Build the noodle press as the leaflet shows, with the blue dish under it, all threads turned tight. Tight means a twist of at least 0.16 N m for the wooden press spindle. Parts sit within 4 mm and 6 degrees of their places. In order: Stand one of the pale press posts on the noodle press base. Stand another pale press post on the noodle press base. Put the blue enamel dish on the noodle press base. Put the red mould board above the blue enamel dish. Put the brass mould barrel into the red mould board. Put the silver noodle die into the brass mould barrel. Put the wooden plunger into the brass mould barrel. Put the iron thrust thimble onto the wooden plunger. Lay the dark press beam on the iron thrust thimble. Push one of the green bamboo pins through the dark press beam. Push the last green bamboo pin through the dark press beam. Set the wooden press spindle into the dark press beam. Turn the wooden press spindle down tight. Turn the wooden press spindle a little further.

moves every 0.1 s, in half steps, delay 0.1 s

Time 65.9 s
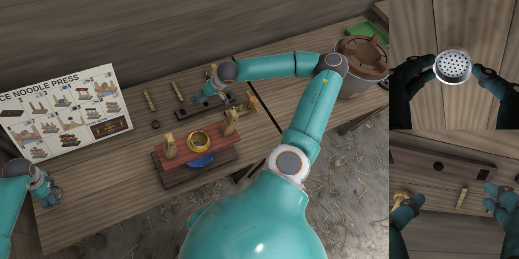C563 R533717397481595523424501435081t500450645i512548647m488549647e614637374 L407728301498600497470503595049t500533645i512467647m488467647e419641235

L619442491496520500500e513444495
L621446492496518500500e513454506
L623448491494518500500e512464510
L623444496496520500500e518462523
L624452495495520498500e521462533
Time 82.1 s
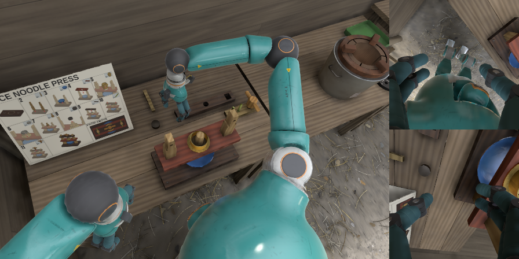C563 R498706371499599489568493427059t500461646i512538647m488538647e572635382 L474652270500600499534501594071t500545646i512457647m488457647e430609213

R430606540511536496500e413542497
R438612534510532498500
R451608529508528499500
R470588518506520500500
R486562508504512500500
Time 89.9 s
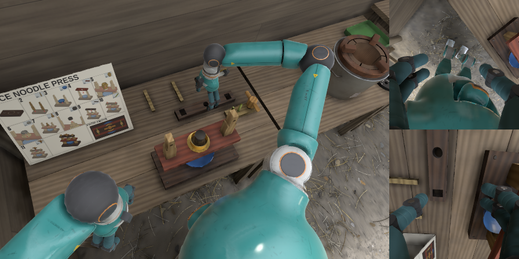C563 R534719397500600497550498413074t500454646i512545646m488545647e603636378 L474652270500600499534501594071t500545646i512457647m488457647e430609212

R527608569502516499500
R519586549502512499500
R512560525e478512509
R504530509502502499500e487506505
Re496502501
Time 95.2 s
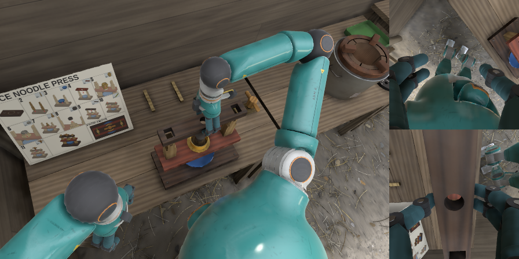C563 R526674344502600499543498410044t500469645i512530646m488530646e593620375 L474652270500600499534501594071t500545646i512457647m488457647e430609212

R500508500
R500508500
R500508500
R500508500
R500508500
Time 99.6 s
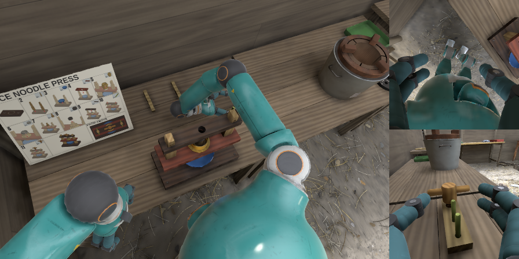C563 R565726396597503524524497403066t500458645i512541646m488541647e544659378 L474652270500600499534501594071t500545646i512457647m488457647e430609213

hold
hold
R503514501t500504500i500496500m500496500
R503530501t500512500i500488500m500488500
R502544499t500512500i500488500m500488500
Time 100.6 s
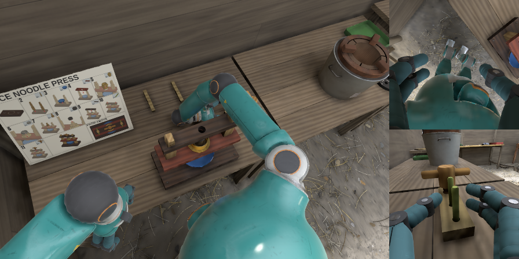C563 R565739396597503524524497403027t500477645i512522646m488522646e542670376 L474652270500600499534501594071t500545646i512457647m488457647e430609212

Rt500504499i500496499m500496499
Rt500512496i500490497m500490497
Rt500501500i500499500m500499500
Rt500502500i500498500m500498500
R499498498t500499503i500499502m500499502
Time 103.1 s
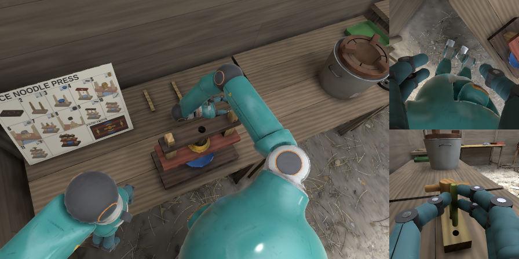C563 R564725396596508526526492404005t500489645i512511647m488511647e548652380 L474652270500600499534501594071t500545646i512457647m488457647e430609212

R454404503425466539500
R452410497420456537500
R451416491420448531500
R452416482421442524500
R454416470423436517500e577448483
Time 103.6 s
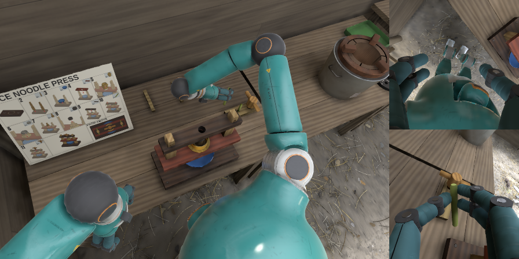C563 R551702395573560533566449445005t500489645i512511647m488511647e573624379 L474652270500600499534501594071t500545646i512457647m488457647e430609212

R458420458425432512500e562460483
R468426439429432506500e550472485
R478436427434434502500e538480488
R493462432451450502500
R503488447471470503500
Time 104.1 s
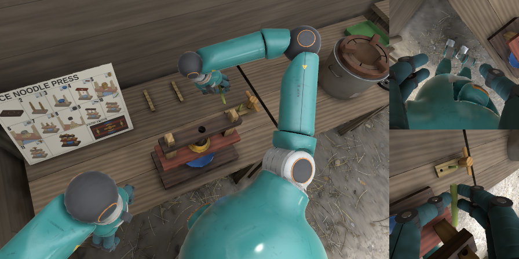C563 R542683380549584522580446528005t500489645i512511647m488511647e587617375 L474652270500600499534501594071t500545646i512457647m488457647e430609213

R506500470487486501500
hold
hold
hold
R500502500
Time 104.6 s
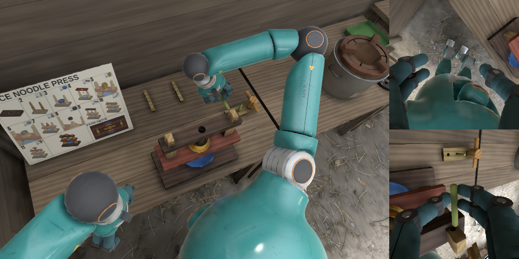C563 R543683375547586519577450540005t500489645i512511647m488511647e588617375 L474652270500600499534501594071t500545646i512457647m488457647e430609213

R499502498500502500500
hold
R501504497
R502504495
R503502492
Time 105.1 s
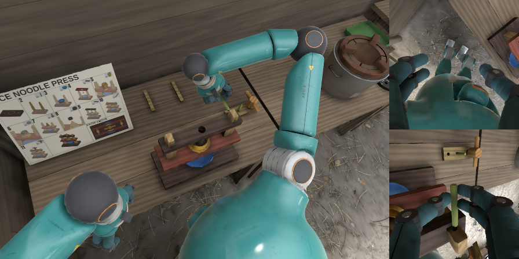C563 R543683374547586519577450539005t500489645i512511647m488511647e588617375 L474652270500600499534501594071t500545646i512457647m488457647e430609213

R503500492
R503502492
R502504495
R502504495
R502502495
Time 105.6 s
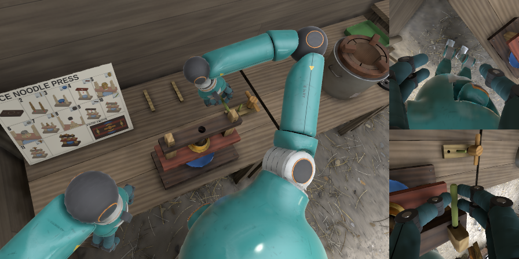C563 R543684372547586519577450539005t500489645i512511647m488511647e588618375 L474652270500600499534501594071t500545646i512457647m488457647e430609213

R502500495
R503500492
R503500492
R503500492
R505500490
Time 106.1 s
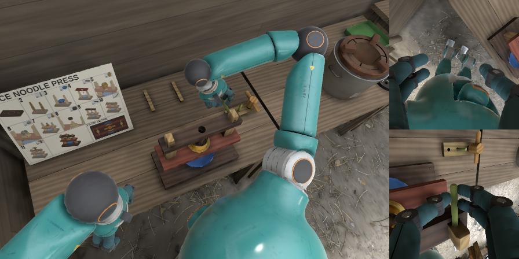C563 R544684371547586519577450539005t500489645i512511647m488511647e589618375 L474652270500600499534501594071t500545646i512457647m488457647e430609213

R505500490
R505500492
R505500492
R505500490
R503500490
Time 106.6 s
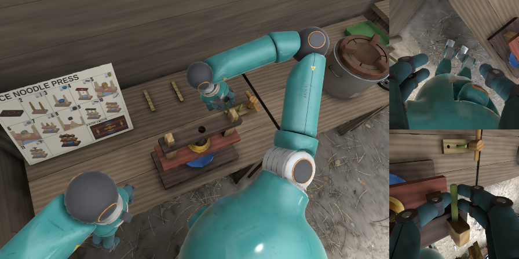C563 R546684368547586519577449539005t500489645i512511647m488511647e589617375 L474652270500600499534501594071t500545646i512457647m488457647e430609213

R503500490
R503500492
hold
Ri500493497
hold
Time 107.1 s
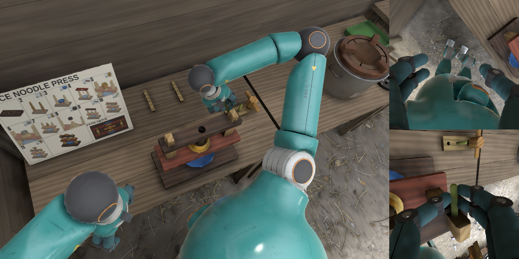C563 R546684366547586519577449539005t500489645i512511647m488511647e589617375 L474652270500600499534501594071t500545646i512457647m488457647e430609213

hold
Rt500504499i500496499m500496499
Rt500501500i500500501m500499500
Rt500499500i500502500m500502500
Rt500497500i500503500m500503500
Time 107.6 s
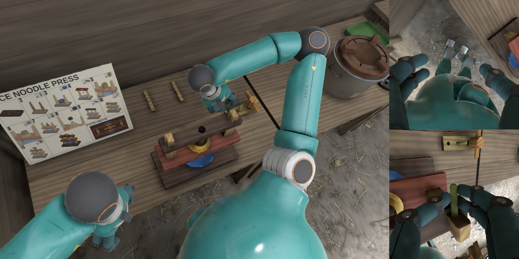C563 R546684366547586519577449539007t500488646i512512647m488511647e589617375 L474652270500600499534501594071t500545646i512457647m488457647e430609213

Rt500496499i500504499m500504499
Rt500494500i500505500m500506500
Ri500504500
Rm500503500
Rt500499500
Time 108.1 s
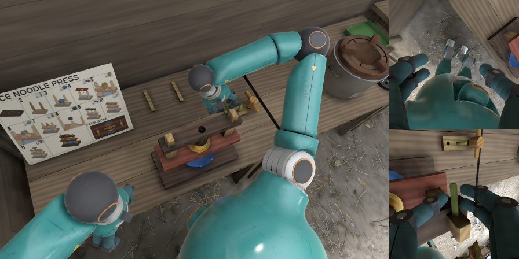C563 R546684366547586519577449539019t500481646i512518647m488518647e589617375 L474652270500600499534501594071t500545646i512457647m488457647e430609213

hold
R494500513
R485500534
R479500547e487498501
R477500547
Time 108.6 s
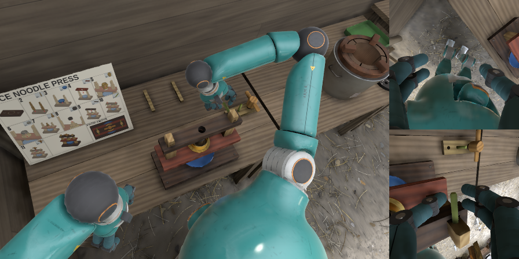C563 R544684372547586519577450539020t500481646i512518647m488518647e588618375 L474652270500600499534501594071t500545646i512457647m488457647e430609213

R478504532
R477512507
R478514493
R484510493
R495506493
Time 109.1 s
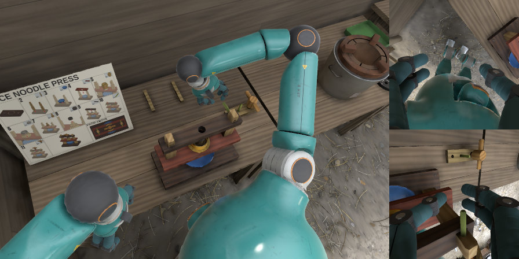C563 R538687375547586519577449539020t500481646i512518647m488518647e583618376 L474652270500600499534501594071t500545646i512457647m488457647e430609213

R504502488
R508500482
R511500479
R510500477
R511500479
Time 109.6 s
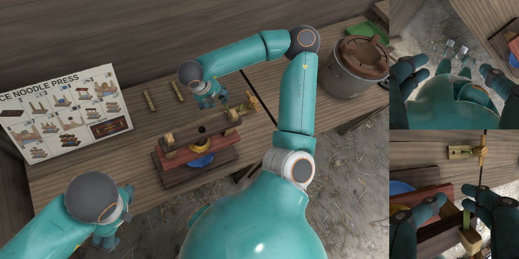C563 R540687370547586519577449539020t500481646i512518647m488518647e583617376 L474652270500600499534501594071t500545646i512457647m488457647e430609212

R508500482
R506500487
R503500492
hold
hold
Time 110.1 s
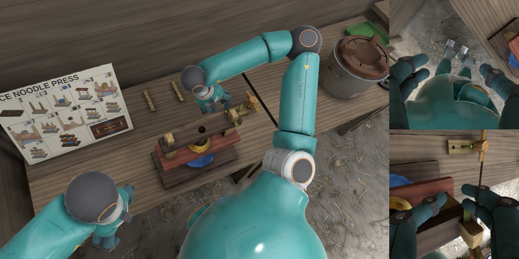C563 R542687367547586519577449539020t500481646i512518647m488518647e584617376 L474652270500600499534501594071t500545646i512457647m488457647e430609212

hold
Rt500495500i500505500m500505500
R500502500
hold
R500502500
hold
R499498503
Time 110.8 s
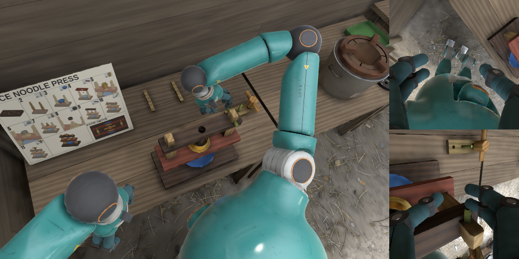C563 R542687367547586519577449539029t500476646i512523647m488523647e584617376 L474652270500600499534501594071t500545646i512457647m488457647e430609212

R493486516502504499500
R490478534508510499500
R498494561525526497500e489496500
R511518584544546496500e482502503
R529546587559562492500e473514508
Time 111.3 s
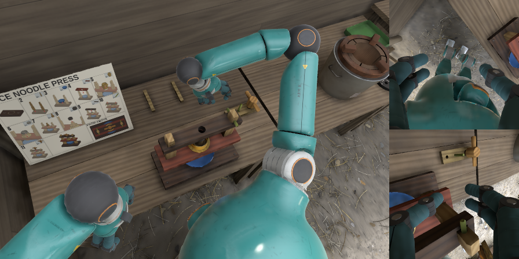C563 R541686380553582524581443514029t500476646i512523647m488523647e582617376 L474652270500600499534501594071t500545646i512457647m488457647e430609212

R545566579569568491500e466526513
R557576564576568486500
R564580548579564482500
R567584536581560477500
R573586528583554470500
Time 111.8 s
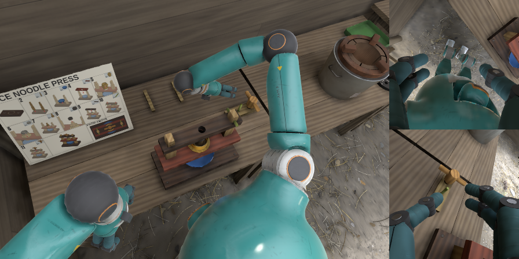C563 R557705396580551531556454431029t500476646i512523647m488523647e568628380 L474652270500600499534501594071t500545646i512457647m488457647e430609212

R577590522583546464500e416598511 Le499500498
R574590519580536463500
R554578511561522470500
R532560505540512480500
R513530501520504490500
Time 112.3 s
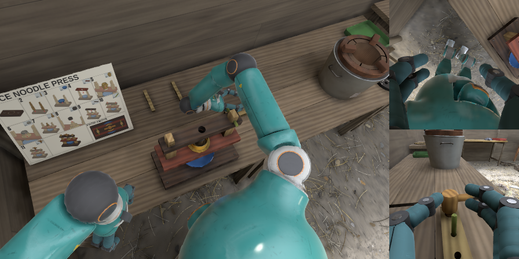C563 R573725400597506523524496403029t500476646i512523647m488523647e552655381 L474652270500600499534501594071t500545646i512457647m488457647e430609212

R504510500
hold
hold
R498514501t500504500i500496500m500496500
R498528501499500498500t500504499i500497499m500497499
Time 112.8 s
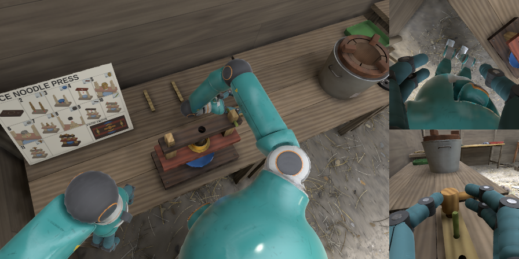C563 R574728400597504523524498403028t500477646i512522647m488522647e551658381 L474652270500600499534501594071t500545646i512457647m488457647e430609212

R498542501499500496500t500504500i500496500m500497500
R498548501t500503499i500497499
R498542501t500505498i500495499m500496499
R500528500500500500500t500500501i500499500m500499500
R500514500t500499501i500501500
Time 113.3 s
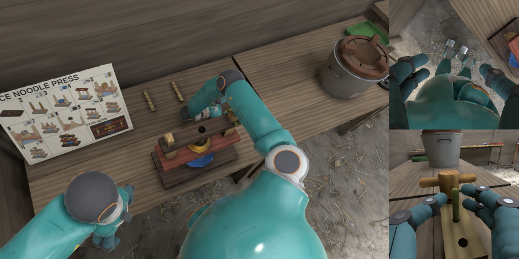C563 R574738400597503523523497403017t500483644i512517646m488518646e548668379 L474652270500600499534501594071t500545646i512457647m488457647e430609212

Rt500498501
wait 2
Rt500505500i500496500m500495500
hold
Rt500505500i500496500m500495500
Rt500505500i500496500m500495500
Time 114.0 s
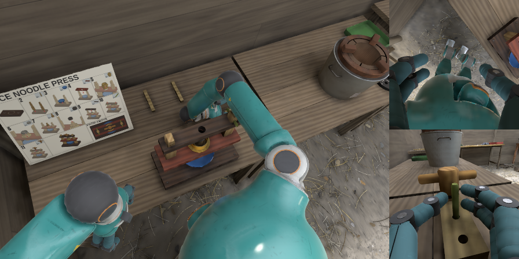C563 R574738400597503523523497403013t500485646i512515646m488515647e547669379 L474652270500600499534501594071t500545646i512457647m488457647e430609212

Rt500505500i500496500m500495500
Rt500505500i500496500m500495500
Rt500500499i500495500m500500499
Rt500504498i500498499m500497498
Rt500507497i500497498m500495498
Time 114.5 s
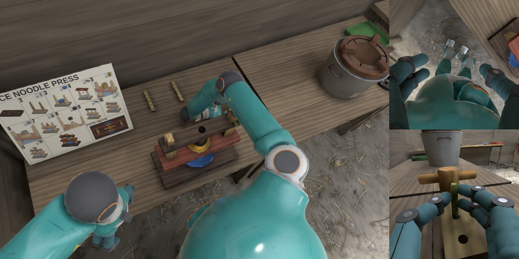C563 R574738400597503523523497403007t500487646i512512647m488512647e547669379 L474652270500600499534501594071t500545646i512457647m488457647e430609212

Rt500510496i500496498m500493498
Ri500495498
Ri500494498
hold
hold
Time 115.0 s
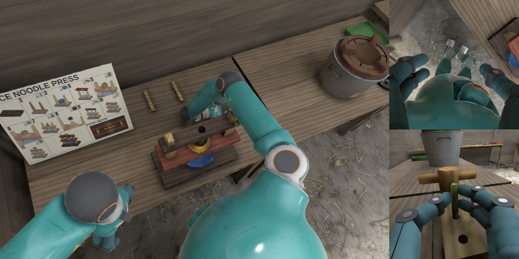C563 R574738400597503523523497403005t500489645i512512646m488512647e547669379 L474652270500600499534501594071t500545646i512457647m488457647e430609212

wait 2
R500490500
R500478500
R500468500
R500462500
R500460500
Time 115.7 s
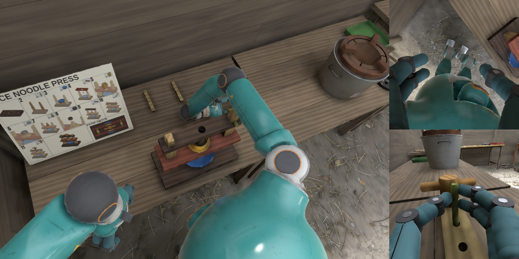C563 R574732400597503523523497403005t500489645i512512646m488512647e549663380 L474652270500600499534501594071t500545646i512457647m488457647e430609212

R497458499498500501500
R479452491483496511500
R456444480465492520500
R428436470448484531500
R408434462437476537500
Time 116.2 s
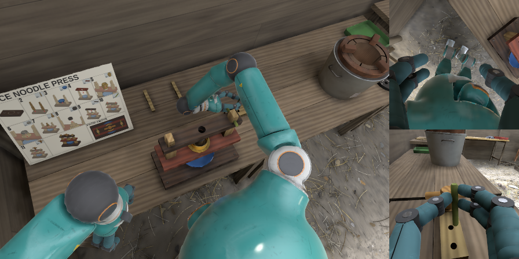C563 R565719396594523527532479408005t500489645i512512646m488512647e554645381 L474652270500600499534501594071t500545646i512457647m488457647e430609212

R398434458433468538500e530406489
R397438456433460537500
R398440453436454533500
R400444453438450528500
R400446451442446527500
